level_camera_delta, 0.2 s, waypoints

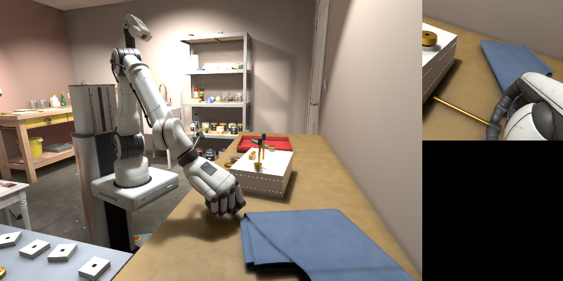R 34 387 650, 14 97 20, 81 0 -59, 0, tips 25 52 153, 26 82 154, 9 61 93, -14 58 83, -30 58 75. Base. Camera 385, 0 24 97, 100 2 0

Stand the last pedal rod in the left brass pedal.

R500500500500500500501t500509497i501492497m500502497r499501498l500501498 B500500500
